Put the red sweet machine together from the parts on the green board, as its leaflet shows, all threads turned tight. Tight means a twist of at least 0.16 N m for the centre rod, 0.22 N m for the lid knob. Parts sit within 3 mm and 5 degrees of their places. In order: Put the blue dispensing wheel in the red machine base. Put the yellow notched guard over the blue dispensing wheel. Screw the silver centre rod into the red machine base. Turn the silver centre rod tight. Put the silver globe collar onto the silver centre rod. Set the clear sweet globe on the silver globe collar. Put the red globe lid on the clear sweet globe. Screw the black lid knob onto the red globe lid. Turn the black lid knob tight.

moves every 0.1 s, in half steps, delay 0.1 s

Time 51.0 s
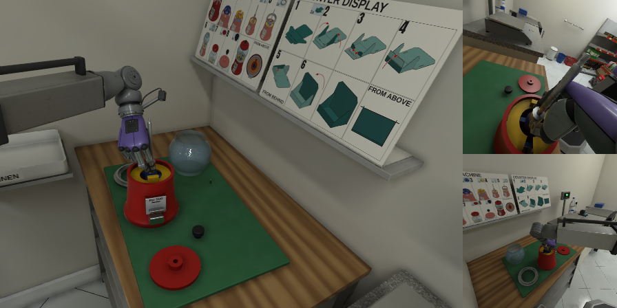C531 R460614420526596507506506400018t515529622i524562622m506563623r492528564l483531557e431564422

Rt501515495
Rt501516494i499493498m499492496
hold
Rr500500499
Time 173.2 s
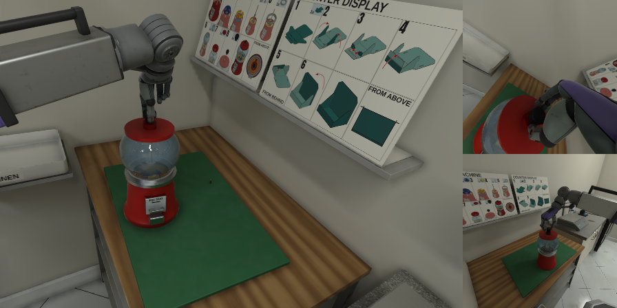C531 R461577420501600500464500593036t515522622i523574623m506573623r492531578l482532570e456532379

hold
Rt500503500i500499500m500497500
Rt500505500i500497500m500495500
Rt500502500m500495500
Rt500499500m500495500
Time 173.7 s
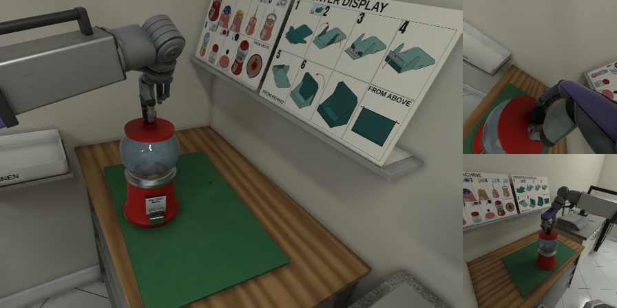C531 R461577420500600500464500593032t515523622i523572623m506569623r492531578l482532570e456532379

Ri500498501m500495500
Rm501500500
Ri500496500m500501500
R500498498i500494500
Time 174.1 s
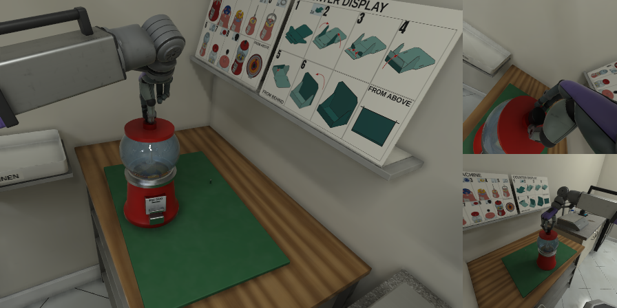C531 R461577420500600500464500593032t515522622i523570623m506567623r492531578l482532570e456532379

Ri500492499
Rt500502500i500497500m500499500
Rt501508498i500497499m500496498r500500498l501500499
Rt501513497i499495499m500494498r500499496l501499496
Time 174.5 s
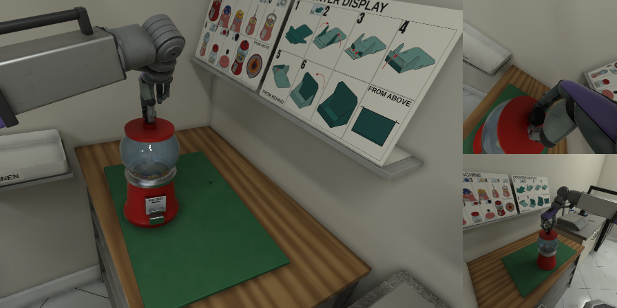C531 R461577420500600500464500593029t515522622i524566623m506567623r492531578l482532570e456532379

Rl502499496
Rt501513497i499493498m500495498r500499496l502499496
R500498498500510500500i499492498m500494498r500499496l502500496
R500498498500530500500r500499496l501499496
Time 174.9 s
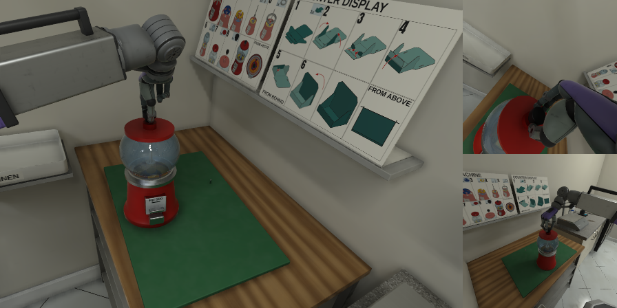C531 R461577420500600500466500594027t515524622i524566623m506566622r492530573l483531565e456532379

R500498498500552500500r500499496l501499496
R500498498500568500500t502513497r500499496l500499496
R502498498500582500500t503514496r500499496
R502498498500594498500t503516496i499492498m500493498r500499496l500500498
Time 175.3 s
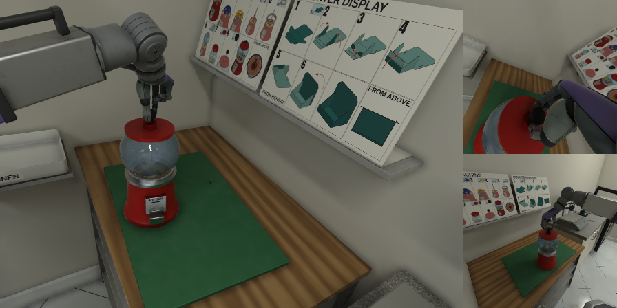C531 R461577420499600499510501599027t514524622i524566623m506566622r492528569l483530560e445532375

R500498496500604498500t503518495i498491498m500492498r500500496l500501498
R500498496500608498500i498490498m499492497
R500498496500610498500m499491497r500500497
R500498498500610498500r500500497
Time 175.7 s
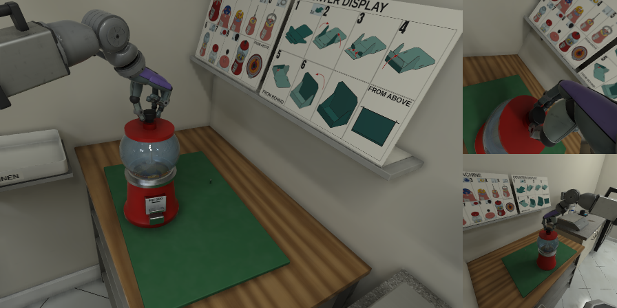C531 R461577420499600500575501566026t515524622i524566623m506566623r492528566l483531557e428532379

R500498498500610498500
R500498496498606498500
R500498496498598498500
R500498496498588500500
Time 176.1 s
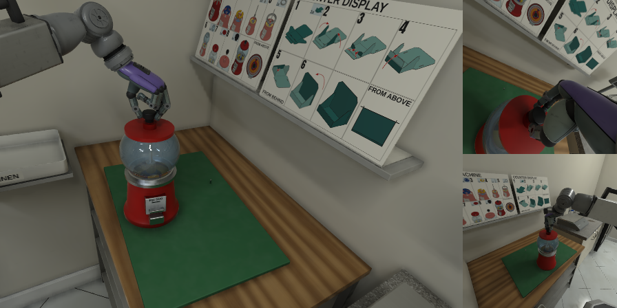C531 R461577420500600501600500499026t515524622i524566623m506566623r492528564l483531557e421532394

R500498496498580500500
R500498496498574500500
R500498498498570500500
R500498498498570502500
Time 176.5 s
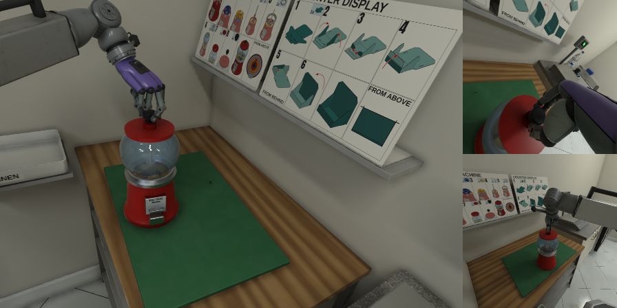C531 R461577420500600501586500449026t515524622i524566623m506566623r492528564l483531557e424531408

R498498498498564502500
R498498496498556502500
R500498496498542500500
R500498498
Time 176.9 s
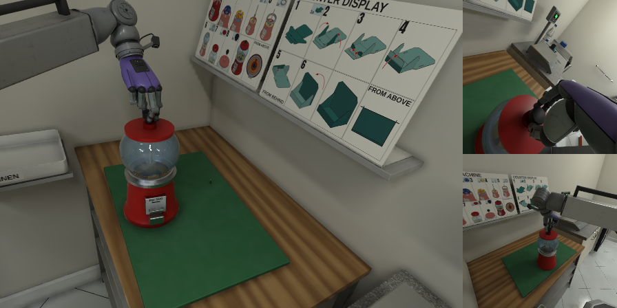C531 R461577419500600500560500420026t515524622i524566623m506566623r492528564l483531557e429531417

R500498498500506502500t502512497i499492498m500495498l501500500
hold
Rr499501498
Rt502509498i499494499m500496499
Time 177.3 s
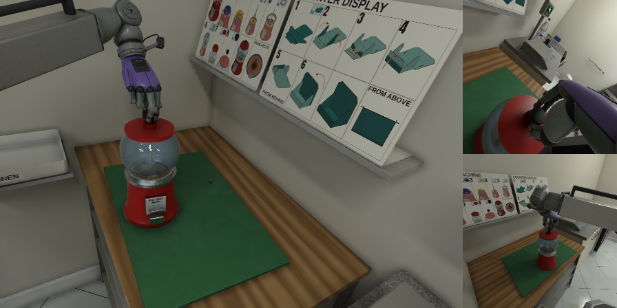C531 R461577419500600500558501418027t515524622i524566623m506566623r492529564l483531556e430531418

R500498498500496500500t500503500i500498500m500498500r500500499
R500498498500494500500t500499500i499500500m500501500r500499500l500500501
R500498498500494500500i500501500
R500500498500490500500t500499500
R500498498500476500500i500501500m500501500
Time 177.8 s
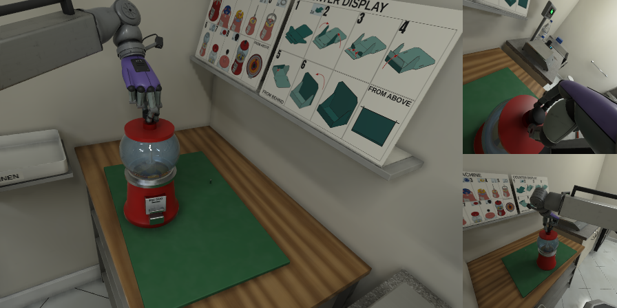C531 R461577419500600500561500421030t515523622i524568623m506568623r492528565l483531557e429531417

R500498498502460500500t500497500i500503500m500503500
R500498498502448500500i500503500m500504500
R500498496500438498500t500498500
R502498496500434498500t500501500i500503500m500503500r500501505l500499505
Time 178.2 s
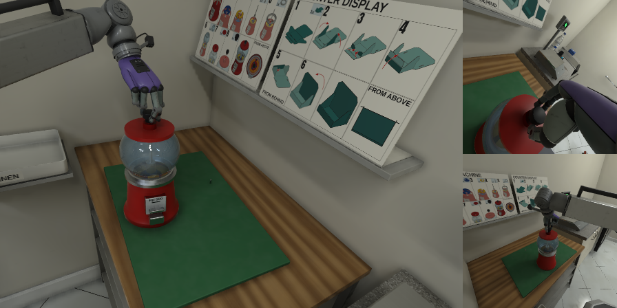C531 R461577420499600500582501442035t515520622i524571623m506571623r492528565l483531557e424531409

R502498498502432500500r500501506l500499507
R502498498502428500500r499502510l500500506
R500498498502422500500l500501504
R500498498502414500500t500501500r499502505l500501503
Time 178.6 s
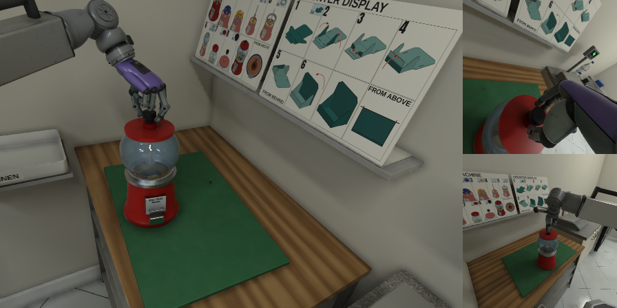C531 R461577420499600500599501488037t515521622i524573623m506573623r492529573l482530563e421532396

R500498498502404500500r500502503l500502507
R500498498502396500500
R500498498502394500500r500501502l500501502
R500498498502394500500l500501502
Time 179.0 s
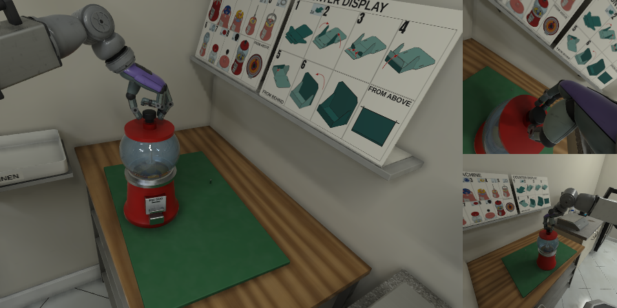C531 R461577420499600499584501553036t515522622i524573623m506573623r491532578l482532569e427532381

R500498498504392500500
R500498500504394500500l500500502
R500498500502398502500
R500498500502406502500
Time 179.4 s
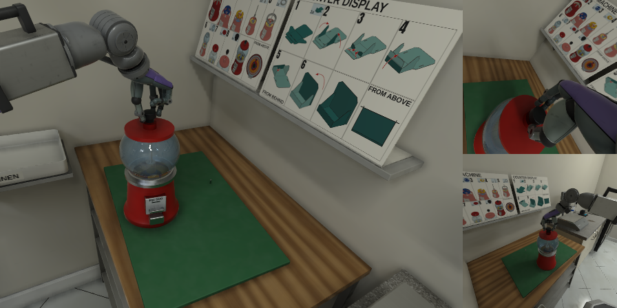C531 R461577420501600499526500597036t515522622i524573623m506573623r491532579l482532570e442532375

R500498498502418502500
R500498498500434502500
R500498498500446502500
R500498498500468502500
